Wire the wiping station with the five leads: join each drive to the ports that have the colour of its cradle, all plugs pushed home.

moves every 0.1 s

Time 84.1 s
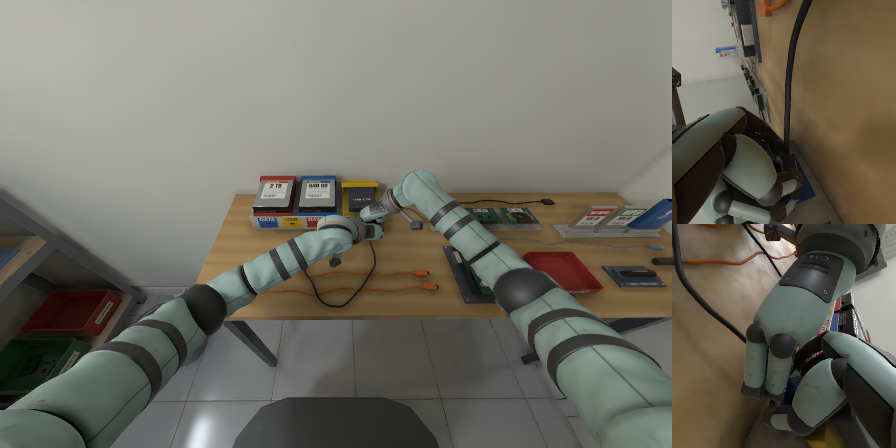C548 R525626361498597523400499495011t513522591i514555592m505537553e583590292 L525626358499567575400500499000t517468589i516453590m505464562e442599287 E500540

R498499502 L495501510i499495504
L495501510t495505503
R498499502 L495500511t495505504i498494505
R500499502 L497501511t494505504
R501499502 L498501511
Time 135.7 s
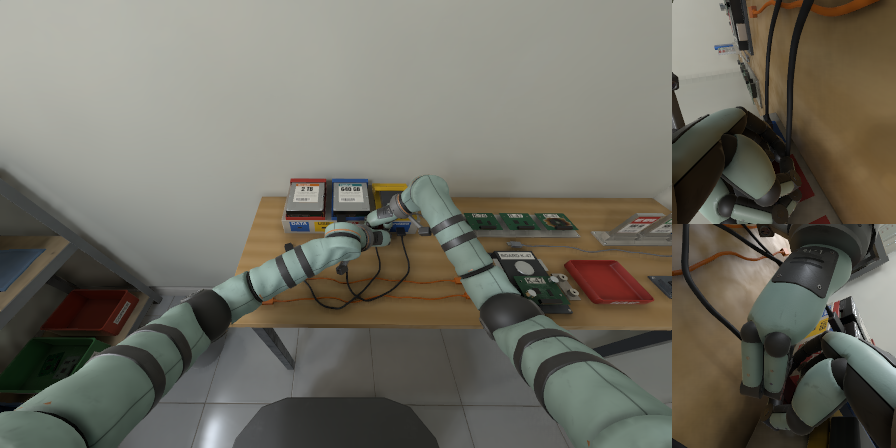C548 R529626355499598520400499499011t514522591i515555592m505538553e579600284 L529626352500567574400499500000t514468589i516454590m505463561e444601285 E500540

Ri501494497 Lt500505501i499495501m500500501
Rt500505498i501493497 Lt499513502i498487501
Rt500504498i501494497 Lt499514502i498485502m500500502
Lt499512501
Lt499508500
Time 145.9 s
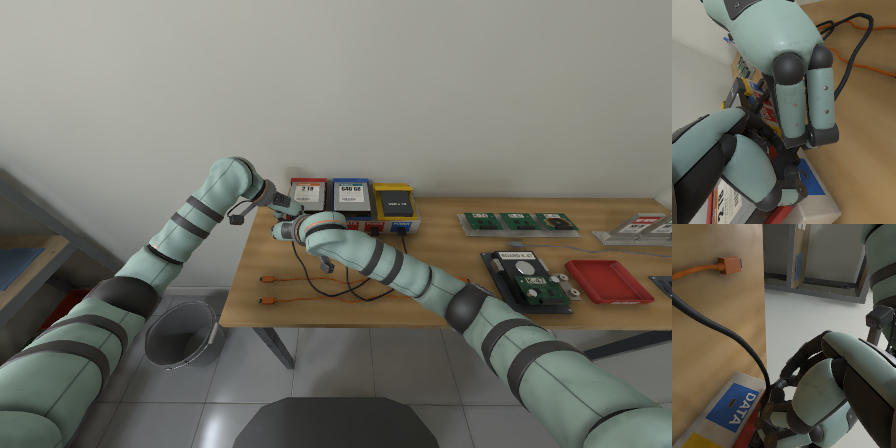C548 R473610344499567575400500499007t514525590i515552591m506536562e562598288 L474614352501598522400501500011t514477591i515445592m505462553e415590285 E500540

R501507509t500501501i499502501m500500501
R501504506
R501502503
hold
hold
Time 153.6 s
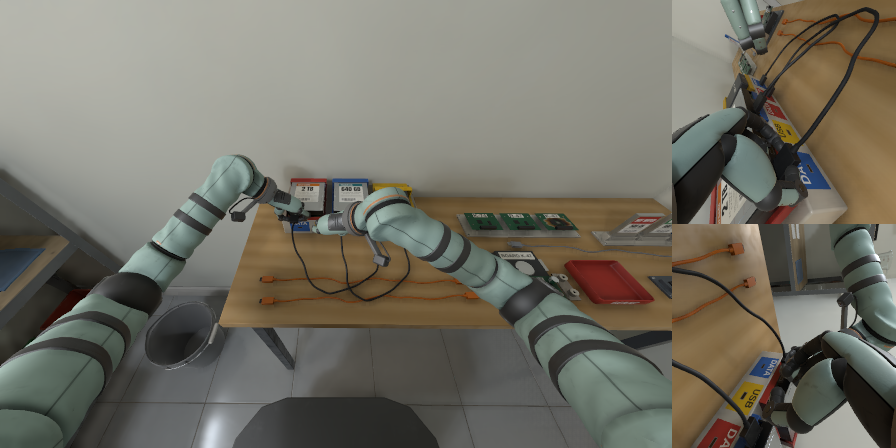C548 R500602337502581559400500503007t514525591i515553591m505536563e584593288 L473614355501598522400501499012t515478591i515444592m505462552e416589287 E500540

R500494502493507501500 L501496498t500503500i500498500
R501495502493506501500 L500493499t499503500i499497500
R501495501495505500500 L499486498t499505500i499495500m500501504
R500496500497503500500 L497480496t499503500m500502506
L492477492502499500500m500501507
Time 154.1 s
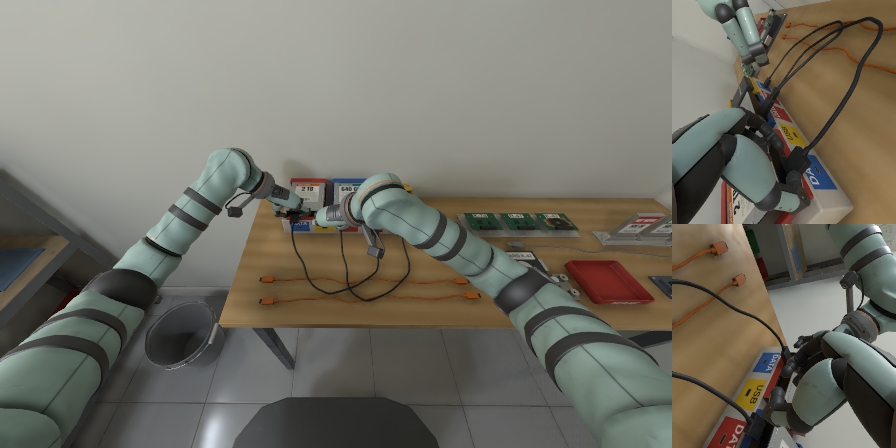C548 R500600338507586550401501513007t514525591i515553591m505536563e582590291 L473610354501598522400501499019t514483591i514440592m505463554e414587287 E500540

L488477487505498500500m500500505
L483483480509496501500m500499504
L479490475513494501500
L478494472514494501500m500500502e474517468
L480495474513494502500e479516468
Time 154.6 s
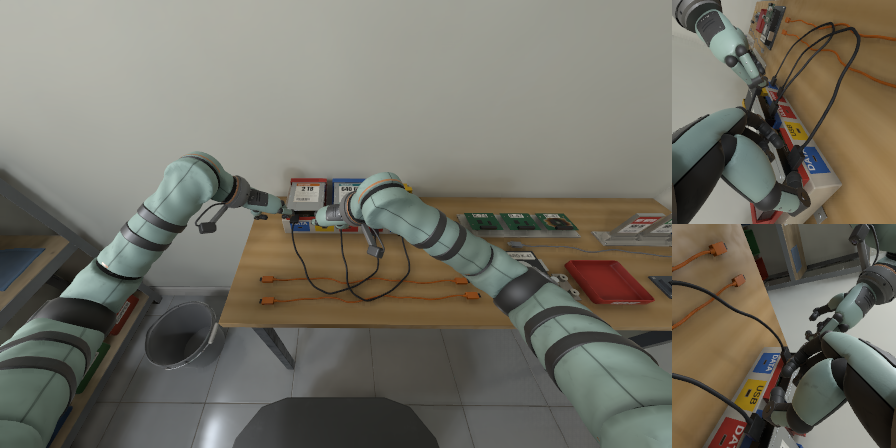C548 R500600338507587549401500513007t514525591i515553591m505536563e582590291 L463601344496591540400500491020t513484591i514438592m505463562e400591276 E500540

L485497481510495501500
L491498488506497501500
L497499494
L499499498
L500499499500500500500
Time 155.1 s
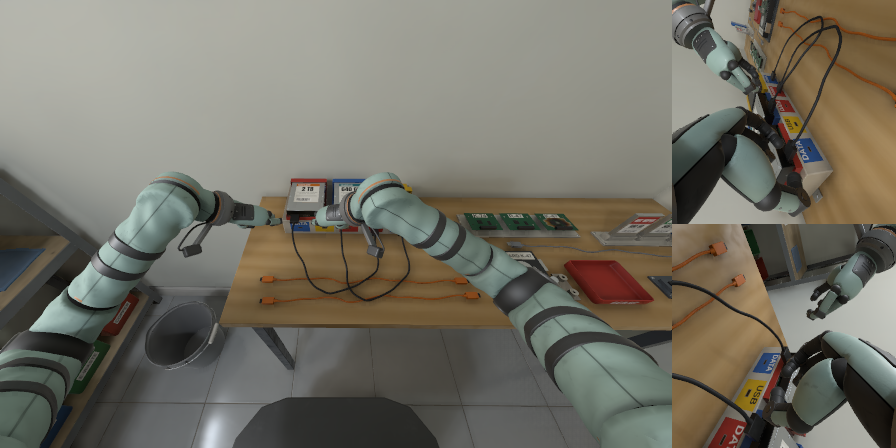C548 R500600339507587549401500513007t514525591i515553591m505536563e582590291 L458600339493587549401500486020t513484591i514438592m505464562e396594268 E500540

hold
hold
Lt500501503i499497504
Lt500508510i498488511
Lt501518513i499479512
Lt500522509i500478507
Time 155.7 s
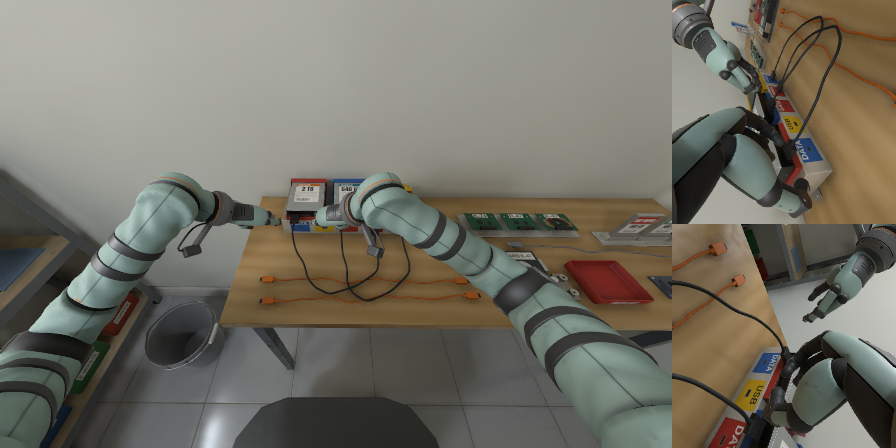C548 R500600339507587549401500513007t514525591i515553591m505536563e582590291 L458600339493587549401500486035t514492601i512425603m505464562e396594267 E500540

Lt500518503i501487501
Lt499509499i501494499
Lt499505499
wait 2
Ri500500501
Rt501498503i499504505
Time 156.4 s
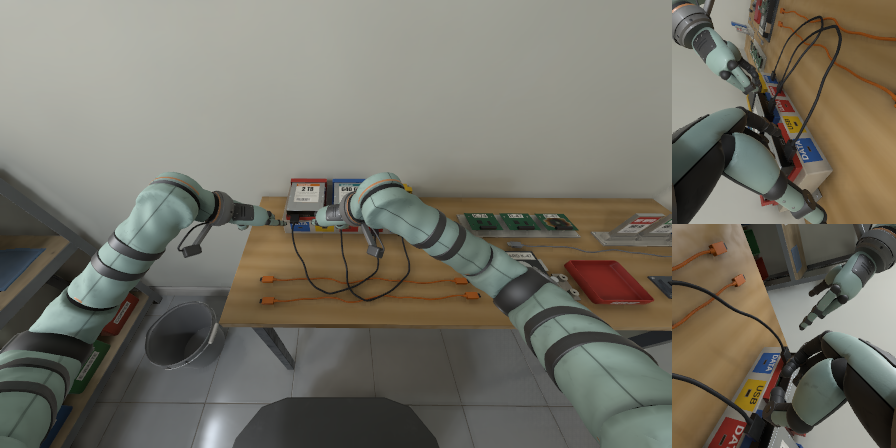C548 R500600339507587549401500513007t514525591i515553592m505536563e582590291 L458600339493587549401500486061t513511603i513411604m505464562e396594267 E500540

Rt501488511i498515512
Rt499475513i498527512
Rt500469509i499527507
Rt499477502i501520500
Rt499488499
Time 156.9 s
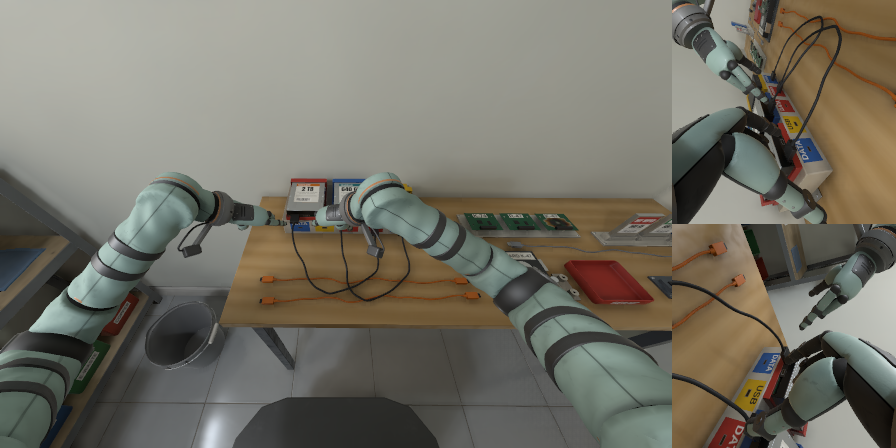C548 R500600339507587549401500513054t514495604i512586605m505536563e582590291 L458600339493587549401500486061t513511603i513411604m505464562e396594267 E500540

Rt498495499
hold
hold
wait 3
R503498498501502500500t500504501i499496501 L500498498501499500500t500494502i500510502
R507497497501504500500t500509501i499490501 L500497497501497501500t500488502i500516502
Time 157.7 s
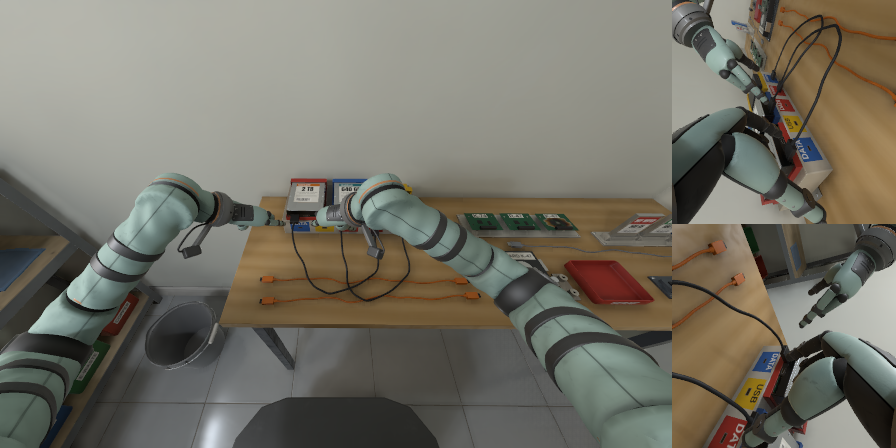C548 R500600338507586550401500514059t512491604i513588604m505536563e582590291 L458600338493586550401500485059t513510603i513413604m505464562e395594267 E500540

R513496498501507499500t500512501i499489501e505503497 L500496497501493501500t500487501i500516501
R520496499501510499500t500513500i500488500 L499495498501489501500t500489500i500512500
R526496501501513499500t500511500i500487500 L498495499502486501500t500492499i500511500
R529495502502515499500t500511500i500487500 L497495500502484501500t500490500i500512500
R530495503502516498500t500513500i500487500 L497495500502484501500t500489500i500512500
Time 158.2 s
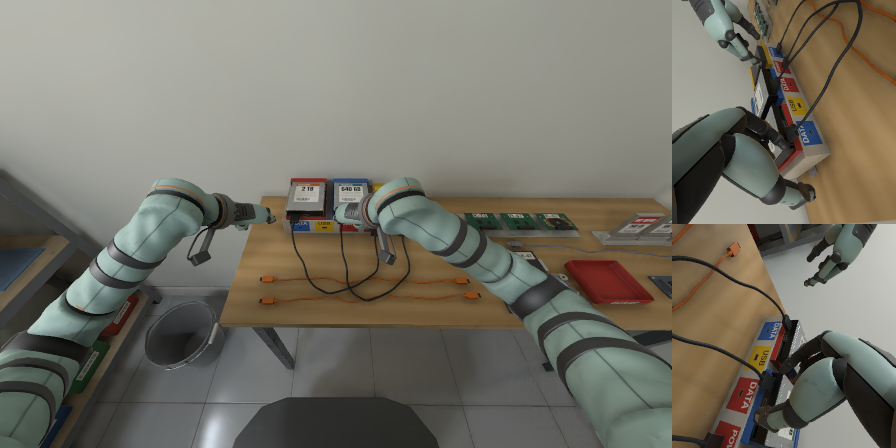C548 R513598339521585549407501537028t513510605i512566605m505536563e588590289 L456598338478585548408499461027t513491605i513438606m505464562e395594267 E500540

R530495503502516498500t500511500i500488500 L497495501503483502500t500490500i500512500
R530495503503516498500t500509500i500488500 L497495502502483502500t500491500i500505500e509503507
R530495503503516498500t500509500i500495500 L497494502502483502500t500490500i500505500
R530496503502516498500t500506500i500495500 L498495501502483502500t500497500
R530495504502516498500t501508498i502490498m500500499 L497495501502483502500t501491497i502513496m500500499
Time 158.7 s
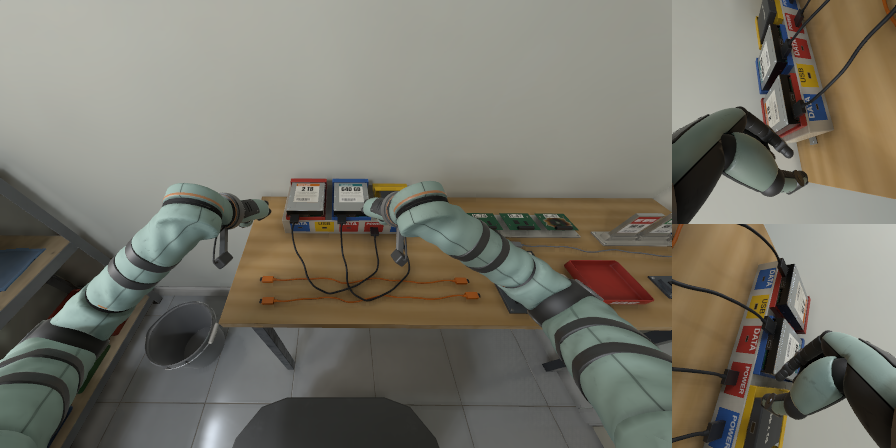C548 R531597342538582543423502564009t513524605i513553605m505536563e595589286 L453597339460582542426498433010t513479605i513448606m505464562e399594271 E500540

R530495504502516498500t500501500i500498500m499500500e506502496 L497495502503484502500t500498500i500501500m500499500
R530495503502516499500t500506498i501495498 L496495502503484501500t500496499i500503499
R530495503502516499500t501516494i502486494m500500498 L496495501502483501500t501486496i502511496m500500498
R529495504502516498500t500501500i500499500m501500500 L497495501502483502500t499498501i499497501m500501500
R527495503502515498500t501505499i501496499m500500498 L497496501502485502500t500494499i500503499m500500499
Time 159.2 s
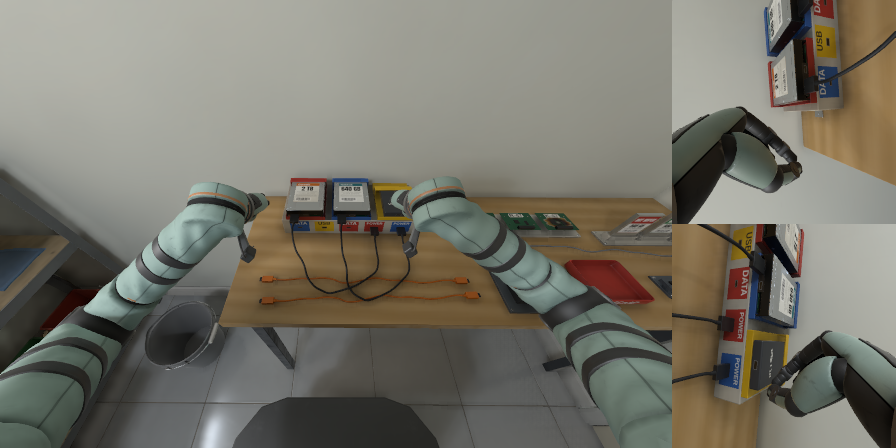C548 R547594344551580533446501584000t513532602i514544603m505536562e598589284 L451594340447579530450500413000t513469603i514454604m505464561e406596276 E500540

R523496502502512498500t499493503i498509503m500500501 L497496501502487502500t499505502i498491502m500500501
R516497501502509499500 L498496500501491501500m500500501
R509497501501506499500 L499497500501495500500
R504498500
Ri500501500 L500499499500499500500
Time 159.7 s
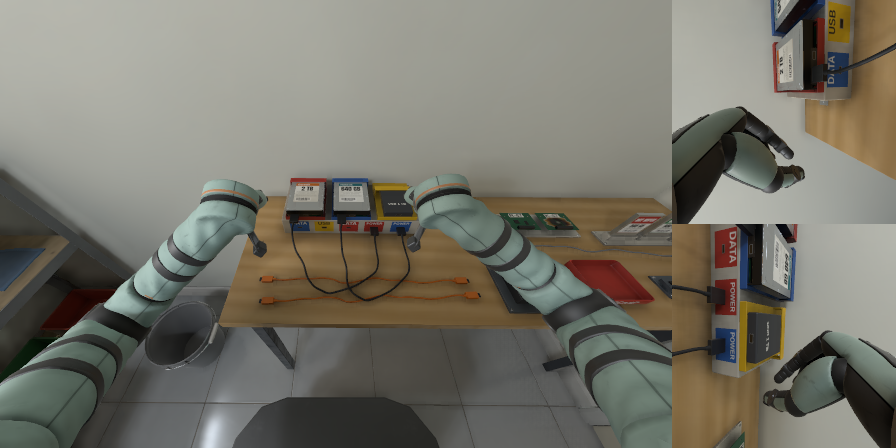C548 R554594345556578528456500590005t512526605i513552605m505536562e600590283 L450594341443578525461501408004t513473605i513448605m505464562e411597278 E500540

hold
L500498499
hold
hold
B497498500
B487493500
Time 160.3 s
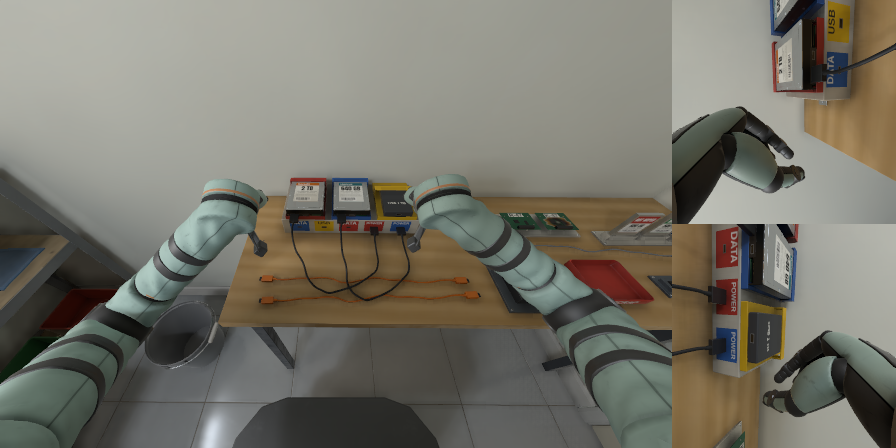C549 R554594344556578527456500590005t512526605i513552605m505536562e600590282 L450594340443578524461500408005t513473605i513448605m505464562e412597278 E500540

B475485500
B463478499
B455474499
B452472499
B454472499
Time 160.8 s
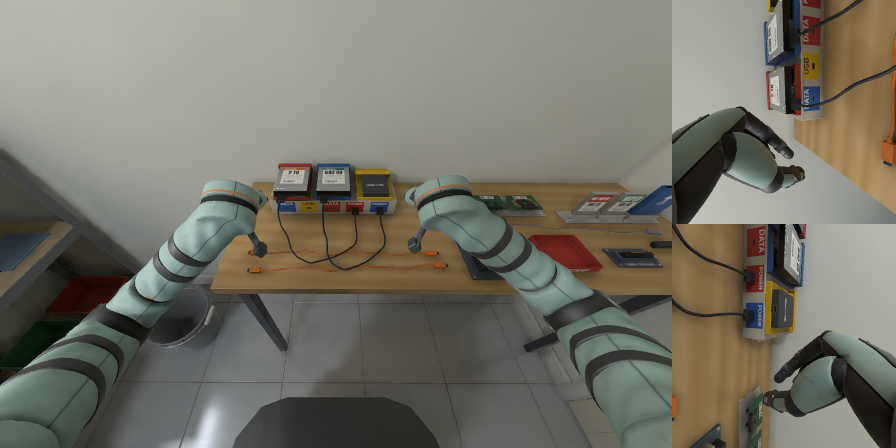C548 R554593345556578528456499590005t512526605i513552605m505536562e598590286 L450593341442578525461501408005t513473605i513448605m505464562e410598282 E500540

B459476499
B467481500
B479488500
hold
hold
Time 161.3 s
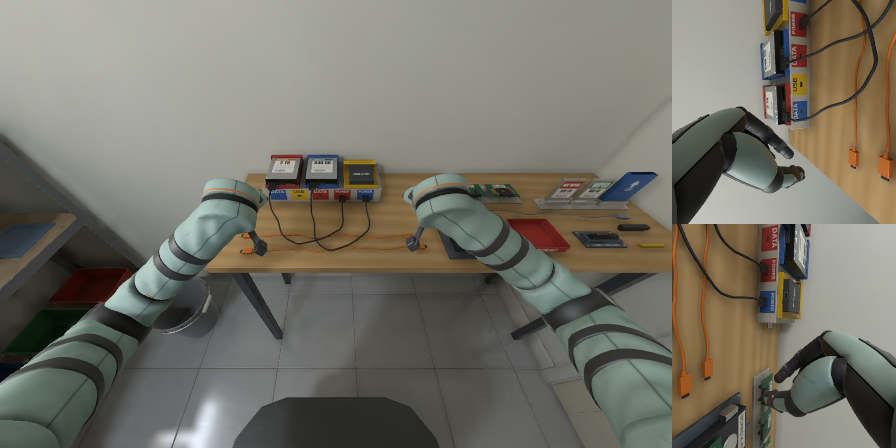C548 R553594346556578528456499590005t512526605i513552605m505536562e598590285 L449593342442578525461501408005t513473605i513448605m505464562e411597280 E500540

hold
hold
hold
hold
hold
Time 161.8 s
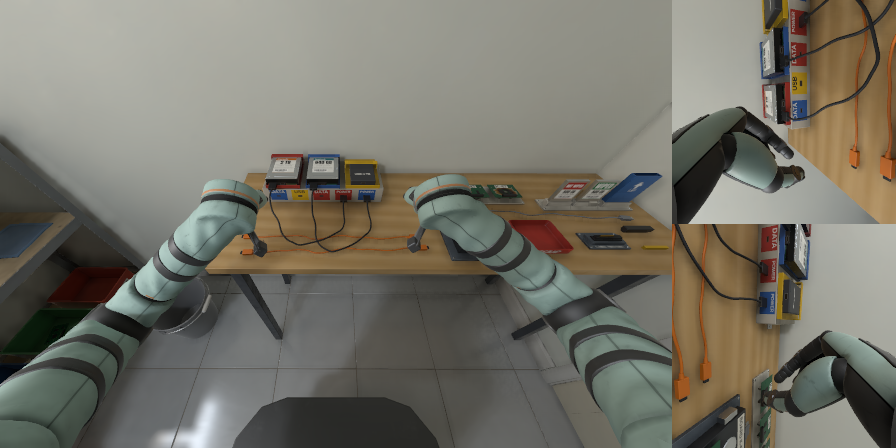C548 R554594345556578528456500590005t512526605i513552605m505536562e599590283 L450593341442578525461501408005t513473605i513448605m505464562e412598279 E500540

R499499500
hold
hold
R500500498500502500500 L500500498500498500500
R499503498501504499500 L501502498501496501500
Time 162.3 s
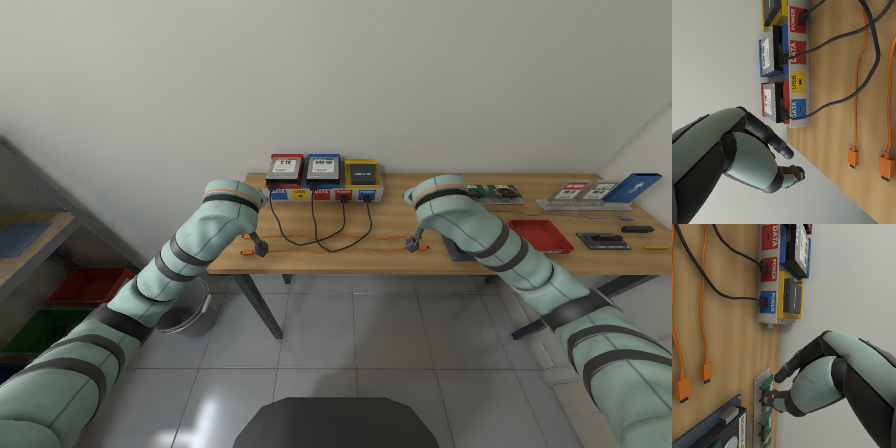C548 R554594345557578527458500591005t512526605i513552605m505536562e599590283 L450594341442578523463500407005t513473605i513448605m505464562e412598278 E500540

R498507499501506498500 L502507499501493502500
R498511500501510497500 L502512500501490503500
R497515501502513496500 L501515501501488504500
R496516501502514496500 L502516500501486504500
R496516500502514496500 L502517500502485504500
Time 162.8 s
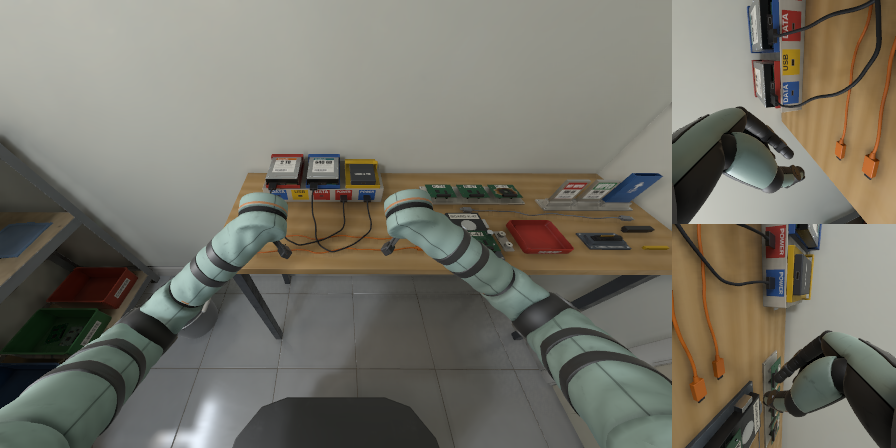C548 R553602345566574515478499598005t512526605i513552605m505536562e590596283 L450602341433574511485501401005t513473605i513448605m505464562e421603278 E500540

R497516500502514496500 L502517500502485505500
R497518500502513496500 L502518499502486505500
R498520500502512496500 L501520499502488504500
R500521499502510497500 L499521500501491503500e505502499
R502521499501506498500 L498521500501493502500e499500500
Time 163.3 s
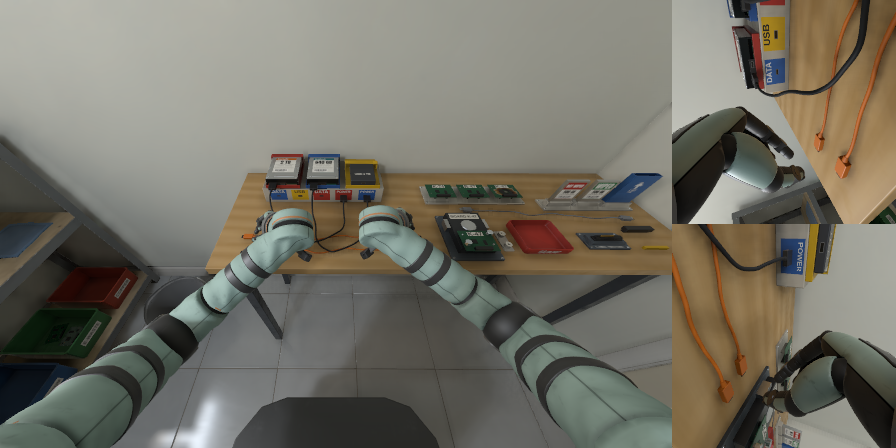C548 R552614345573569502501497600005t512526605i513552605m505536562e579603281 L450614341427568497508503400005t513473605i513448605m505464562e429607276 E500540

R502517499501503499500 L497517499
R502511499e505497501 L498511499
R501504499 L499504499
hold
R500499499
hold
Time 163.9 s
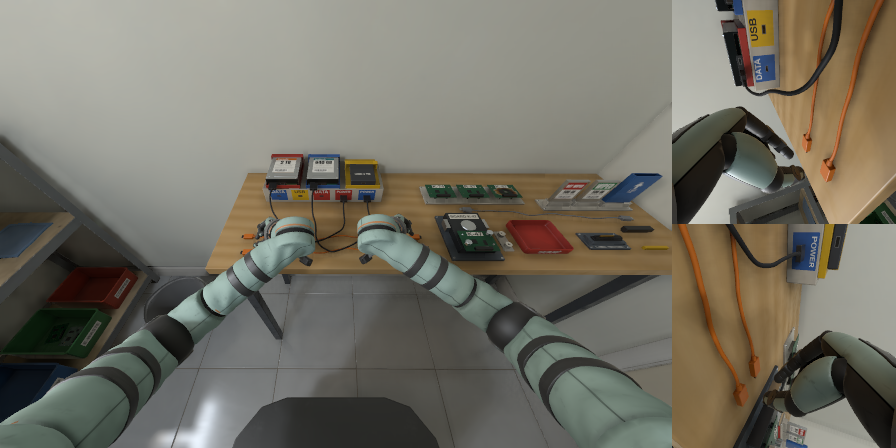C548 R553619345573568501502496600005t512526605i513552605m505536562e581603281 L450618341427568496509503400005t513473605i513448605m505464562e428608276 E500540

R501499499 L500499499
R502502499 L499502498
R503506498 L497506498
R505512498499499500500 L495512498
R507517498 L494517498500501499500
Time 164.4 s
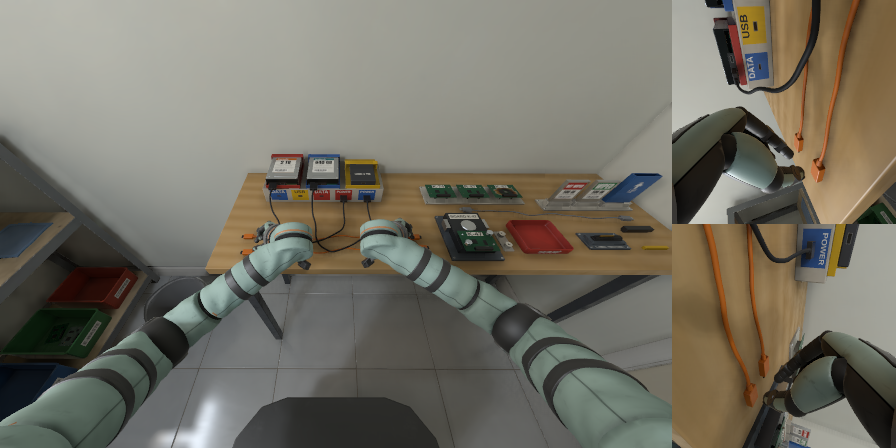C548 R555623345573568501502497600005t512526605i513552605m505536562e583603280 L448623341427568496509503400005t513473605i513448605m505464562e426608275 E500540

R507517499500499500500 L494518498
R506514499 L494515498
R506509499 L495509498
R504505499 L495504499
R503502499e505496502 L497501499
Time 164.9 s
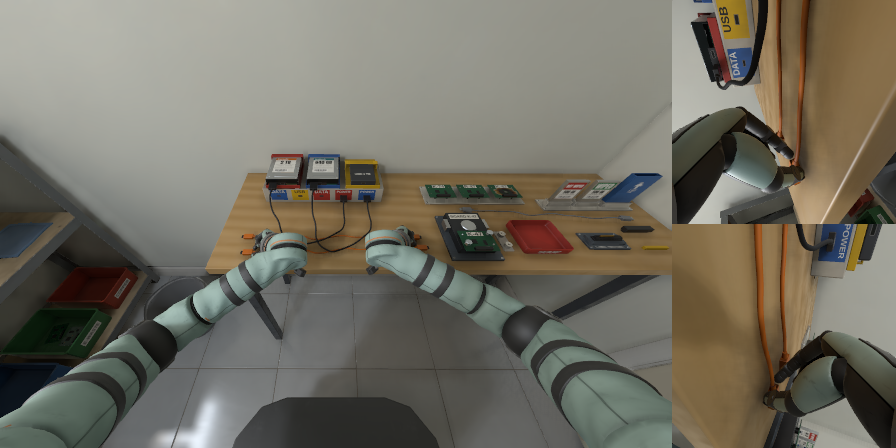C548 R558630345573568502501497600005t512526605i513552605m505536562e587602279 L445630340427568496508503400005t512473605i513448605m505464562e421608273 E500540

R502499499 L498500499
Rt502500500
R501499499
hold
Lt502501500
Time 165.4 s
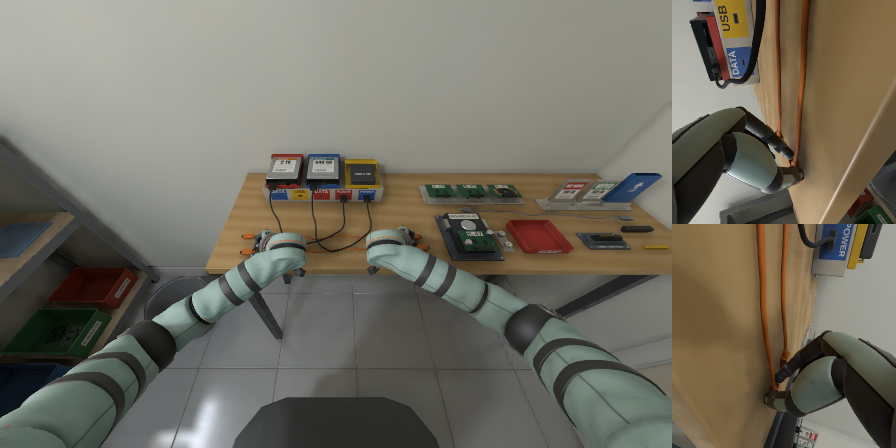C548 R558630345573568501501497600005t512527605i513552605m505536562e588602280 L445630340427568496508503400005t512473604i513448605m505464562e421607273 E500540

hold
Rt501504500i500498500 Lt501497500i500501500
Rt501506500i500496500 Lt501495500i500504500
Ri500495500
Rt501503499i500498499 Lt501499500i500501500
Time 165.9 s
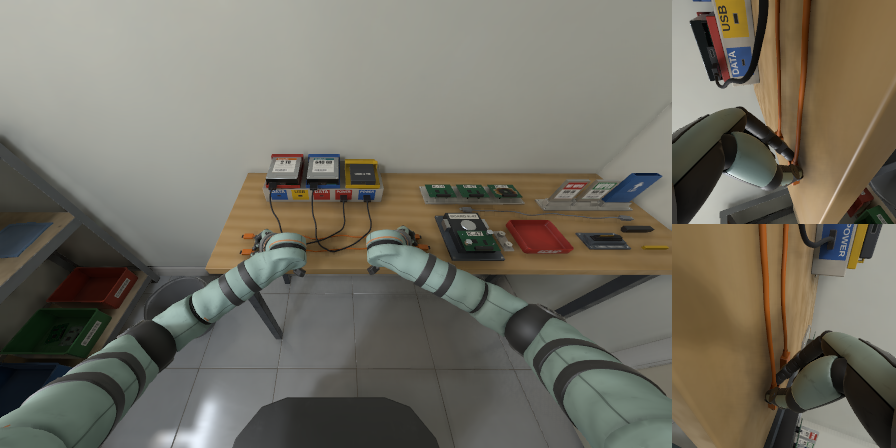C548 R558630345573568501501497600000t512530605i513549606m505536562e588602280 L445630340427568496508503400002t512471605i513450606m505464562e421607273 E500540

Rt502506498i501495498m500500498 Lt502495498i501504498m500500499
Rt502509497i502492497m500500497 Lt502493498i501505498m500500497
Ri501491498 Lt502492498i501506498
R500497499t501508498m500500497 L500497499t501494498m500500497
R499496499 L499496499m500500497
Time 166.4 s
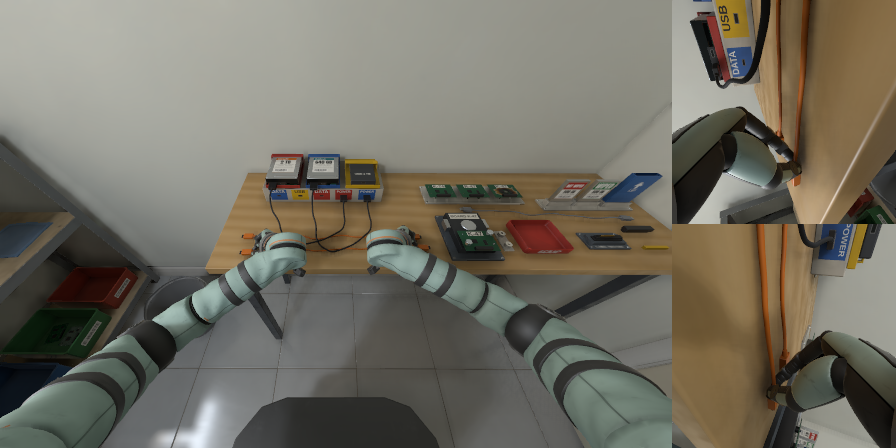C548 R558629345573568501501497600000t513533604i513547605m505537559e588602279 L445629340427568496508503400000t513467604i514452604m505463559e421607273 E500540

R496493498t501505498i501495498m500500497 L497493498t500497499i500503499
R492491497t501504499i501496499 L493491497t500499500i500501500m500500497
R485490495 L485490495e487495498
R478490493 L479490493m500500499e480494496
R477489493500498500500t500504499 L478490494500502500500i500502500m500500501
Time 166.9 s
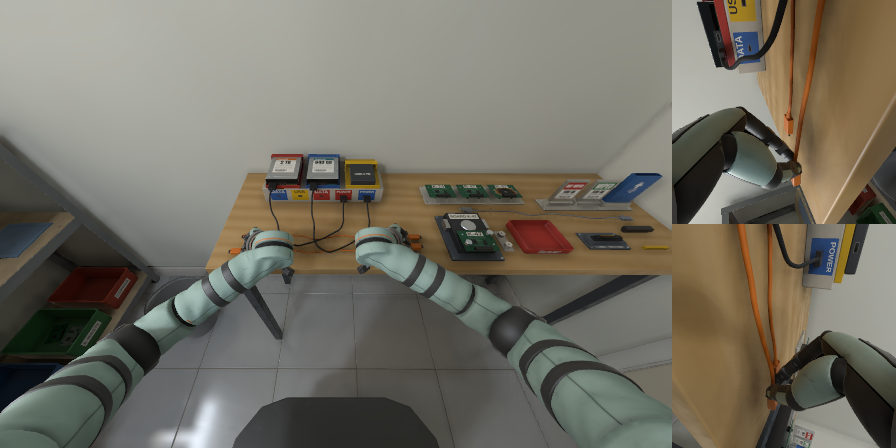C548 R551625343573568502500497600000t513533604i514547606m505537556e582604280 L438625338427568497508503400000t513467604i514452605m505463556e415606271 E500540

R480488494499496499500 L481488496499505500500t500498500
R487484495499493499500 L488483500498509501500
R494480494499490500500 L495480502498513501500t500497499i500502499
R499478492498489500500e514492503 L500478499499514500500i500503499
R501476487498489500500 L501476492499514500500
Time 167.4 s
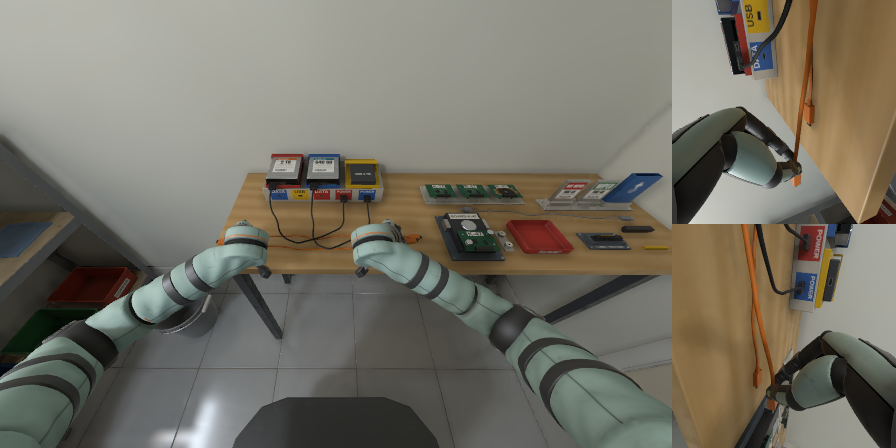C548 R546615340572568512484500599000t513533604i514547606m505537556e581604280 L433616338428568511486501401000t513467604i513453605m506463557e403599270 E500540

R501474480499489500500 L500473483499512500500
R500472474500490500500t500505498i500495498m500500501 L500472476499510500500t500497499e484492491
R500469478500493500500t500506498m500501500 L500469479500508500500t501496499i501504499e489493496
R500466487500495500500t501507498i501494498m500501499e480512494 L502466487500506500500t501495499i501505499m500500499e497495502
R499466500500495499500t501508498i501493498e475508500 L505465500500504501500t501494498i501506498m500500498e506495512
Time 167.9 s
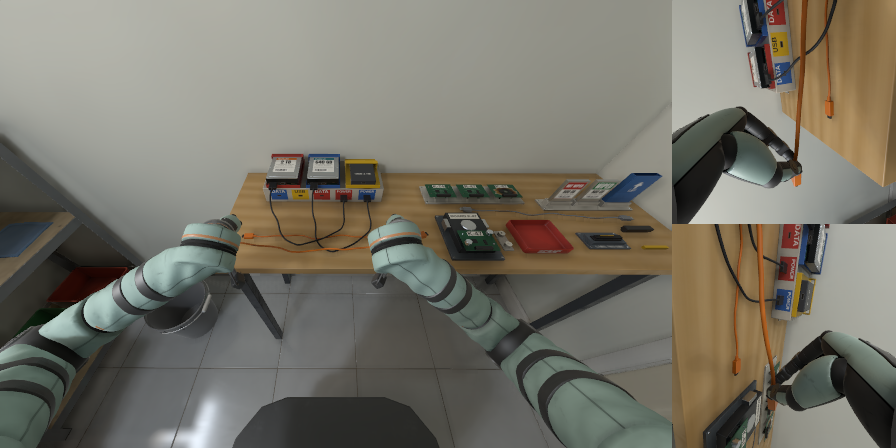C548 R545599331569569523468500595000t513533604i514547605m505537556e580608276 L434599330431568522469500405000t513467604i514453605m506463556e395594268 E500540

R501467510500495499500t501508497i501492497m500500498e479499508 L509466510500504501500t500493498i501507498e511492520
R507477512500493500500t501508497m500500498e501492509 L517476511500508500500t500495499i500504499e509490519
R511486509500488500500i502491497m500500498 L524486508500512500500t500496499i500503499
R515492505500486500500t501508498i501493498 L527492505500514500500m500500501
R516496503500486500500t501507498 L527495503500514500500i501504499
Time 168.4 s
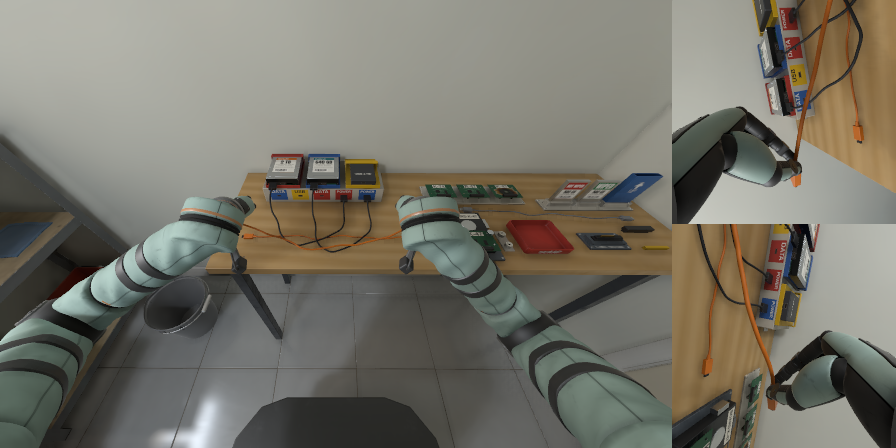C548 R550590337563568536450501587000t513533604i514547606m505538554e586603279 L445590336436568535451500413000t513467604i513453605m506463556e399589276 E500540

R512497502500489500500 L520497502500511500500t500496499
R507498501500493500500t501509497i502491497 L512498501500507500500t500495498i501505498
R502498500500496500500t500506498i501494498m500500501 L505499501t500496499
Rt500505499i500495499m500500502 L501499500500501499500i500504499m500500501
Ri500495498
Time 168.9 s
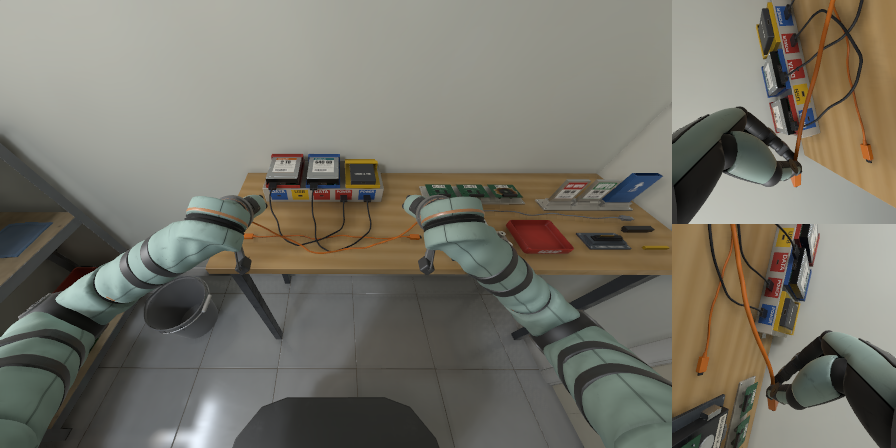C548 R552590338560568542442501581000t513533605i513546606m505537555e597598278 L450590337440568541444500417000t513467604i513453606m506463557e400588278 E500540

Rm500499502
Ri501495498
hold
hold
B502502500
